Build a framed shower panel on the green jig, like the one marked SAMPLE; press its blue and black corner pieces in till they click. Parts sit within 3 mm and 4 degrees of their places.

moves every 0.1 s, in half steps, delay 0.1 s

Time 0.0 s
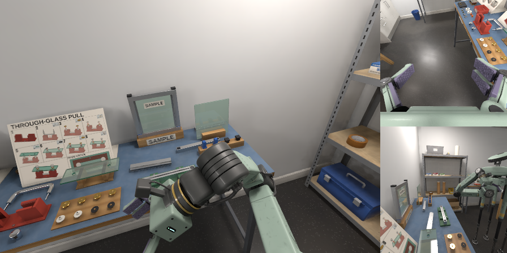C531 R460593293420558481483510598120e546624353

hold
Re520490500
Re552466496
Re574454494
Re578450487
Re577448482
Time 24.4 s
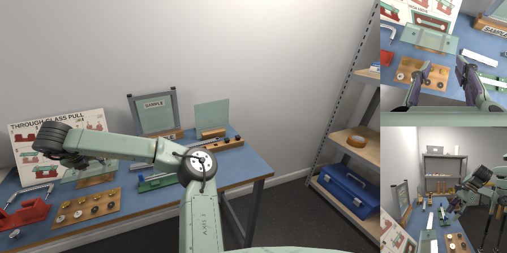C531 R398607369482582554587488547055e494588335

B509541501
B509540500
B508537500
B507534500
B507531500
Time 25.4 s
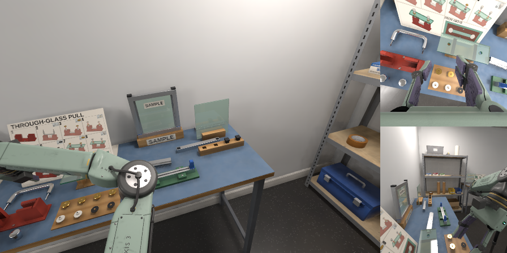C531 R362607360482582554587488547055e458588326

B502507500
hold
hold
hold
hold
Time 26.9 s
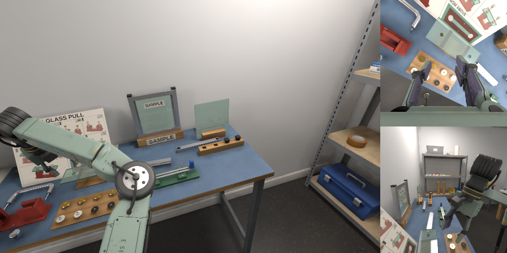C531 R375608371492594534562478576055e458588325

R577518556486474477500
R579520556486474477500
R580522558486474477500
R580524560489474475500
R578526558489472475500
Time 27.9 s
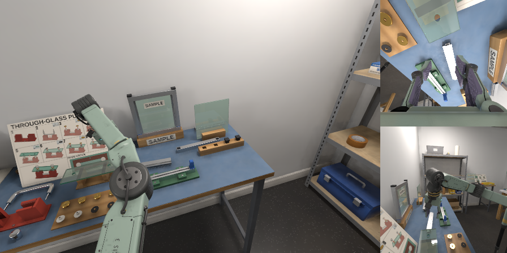C531 R418622402524596510505488599055e453590326

R544526533488474477500
R534524525490476480500
R521520518491480482500
R512514511494486487500
R507510505496490491500
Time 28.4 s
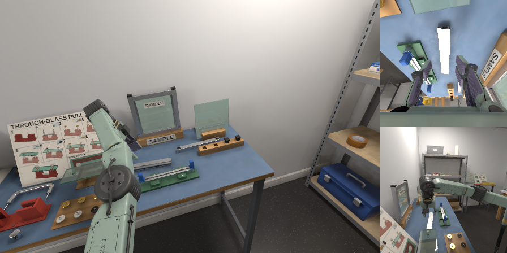C531 R426628408538592507485499599055e444592326

hold
R500502502500498498500
hold
hold
hold
R506532503
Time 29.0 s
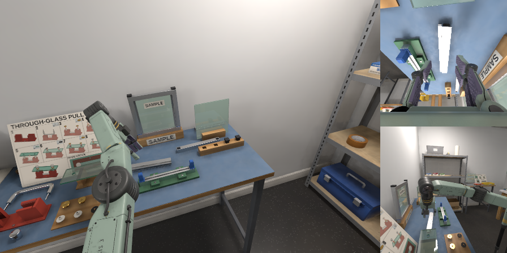C531 R426628408540591507482500598055e444593327

R511564504500502500500
R517580507
R515570505
R512554502
R510540500
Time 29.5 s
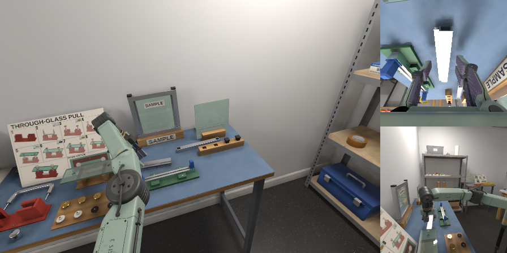C531 R430644410540591507483500599055e452601329

R506522501
hold
hold
R498498500500500500460
R500498500500500500460
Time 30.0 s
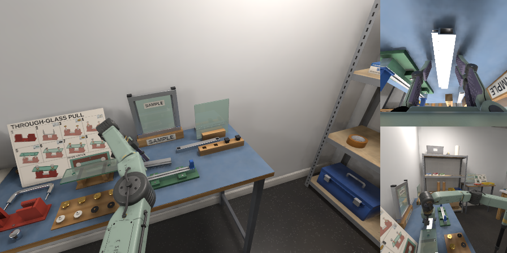C531 R431648410540591507483500599055e453602329

R500500500500500500460
R500500500500500500460
R500500500500500500460
R500500500500500500466
hold
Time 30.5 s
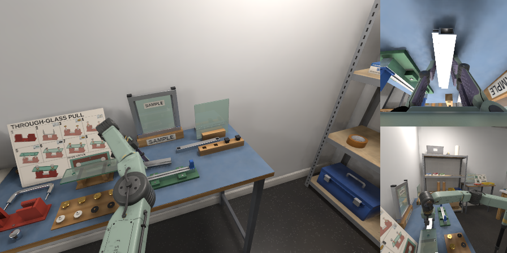C531 R431648410540591507483500599033e453602329

hold
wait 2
R500468500
R500436500502502502500
R505426497508510512500
R513442496515516519500e550478493
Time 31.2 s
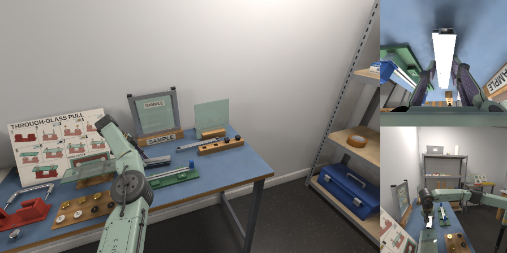C531 R431642410539592507484500599033e452599328

R521448496517520526500
R526448493517522528500
R531446490517522528500
R533450490517522528500
R539450489517522528500
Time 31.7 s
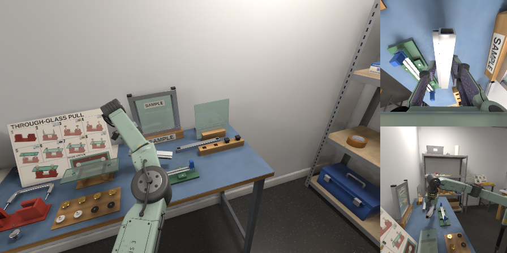C531 R436627408520597516503483599033e470593325

R541452488515522527500
R545454486517522528500
R548456485517522528500
R552458486517520528500
R552458486515520527500
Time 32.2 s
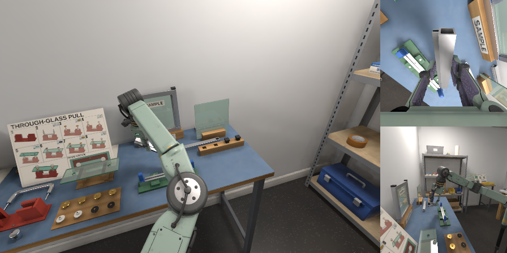C531 R447614405500595530529471591033e492592316

R554462484515522527500
R554464484517522526500
R556468484517522528500e563532457
R554470484517520528500
R554474486517520528500
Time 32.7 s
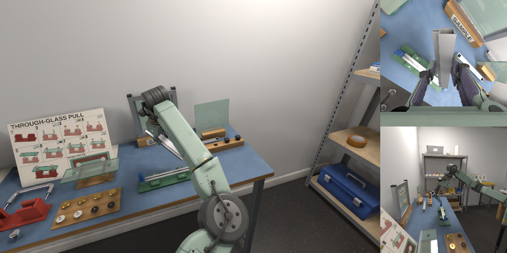C531 R462604400484587546554469578033e510597305

R554476484517522526500
R552480486515522525500
R550484485517522528500
R545488486517520528500
R543490488517520528500
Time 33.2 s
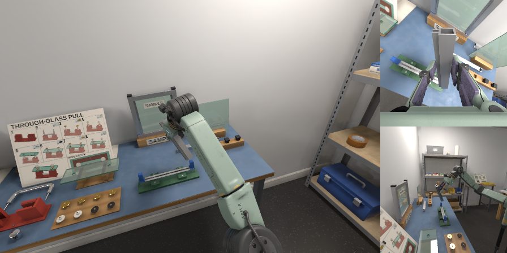C531 R477598396474571565578475558033e526611290

R541496490517522528500
R537500489517522528500
R533506490517520526500
R528510493515520525500
R521512496514518523500
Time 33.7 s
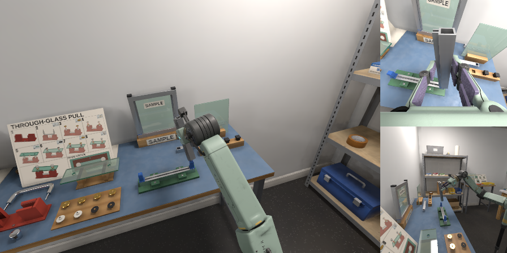C531 R486598393472554579591487540033e531623281

R515512497512516521500
R509510498509512514500
R506508499506508509500
R502504498
R500502500502500502500
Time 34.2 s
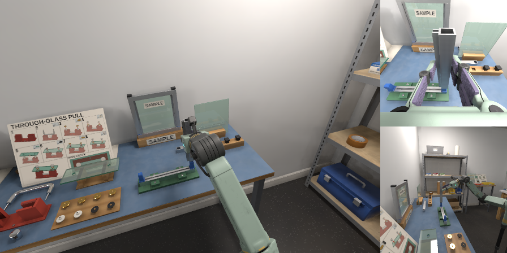C531 R490601393476541588596500527033e532635276

hold
hold
hold
R500502498
R500506500
R498510500
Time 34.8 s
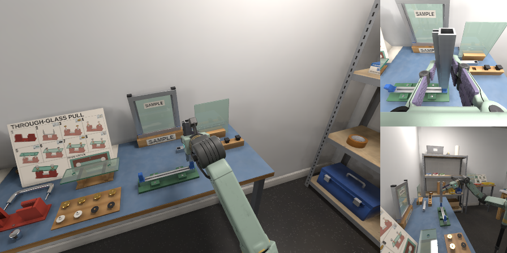C531 R490602392475541588596500527033e532636275

R498510500
R500510500
R500510500
R500512500
R500512500
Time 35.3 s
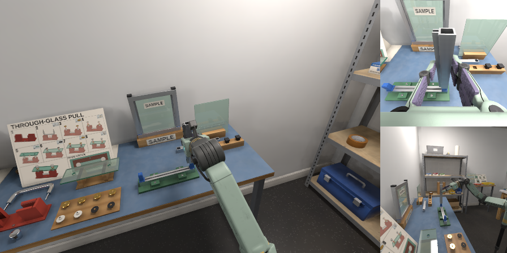C531 R490604392475541588596500527033e532637275

R500510500
R500510500
R500512500
R500512500
R500512500
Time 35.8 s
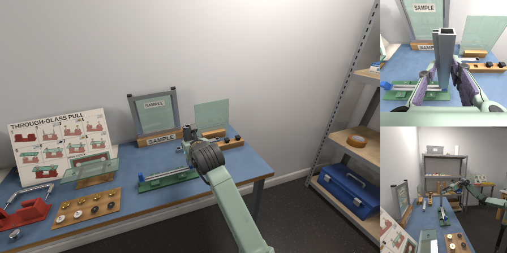C531 R490608392475541588596500527033e531640274

R500510500
R500510500
R498510500502500500500
R498510500
R500510500
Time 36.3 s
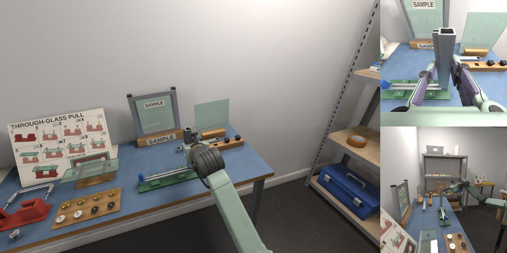C531 R490611392476540588596500527033e531642273

R500508500
hold
hold
R500502502500500500516
hold
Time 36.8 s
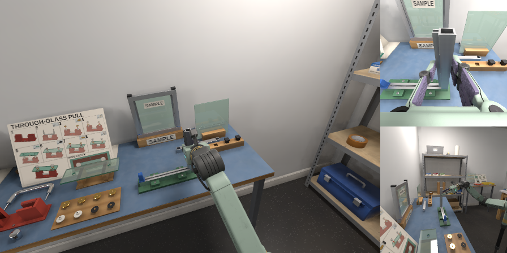C531 R490612392475540588596500527035e531644273

hold
hold
hold
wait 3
R512476462
R520452430498500502503
